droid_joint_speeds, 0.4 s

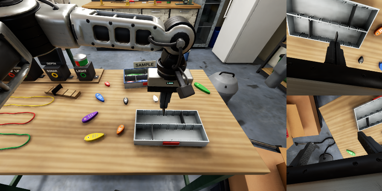R joints 131 67 -96 118 -60 110 -121, 321 -279 1088, 0 0 -100, 8 100 0, 110. L joints 102 10 -95 97 -79 86 -90, 381 -31 935, 0 0 -100, -8 100 0, 1. Torso joints 349. Base. Head 6 45. Camera 121 8 1225, 71 8 -70, 11 -99 0

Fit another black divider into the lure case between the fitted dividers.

[0.00, 0.01, 0.00, 0.00, 0.00, 0.00, 0.00, 0.00, -0.09, -0.14, -0.06, -0.07, -0.09, -0.09, 0.08, 1.00, 0.000, 0.000, 0.000, 0.000, 0.00, 0.00]
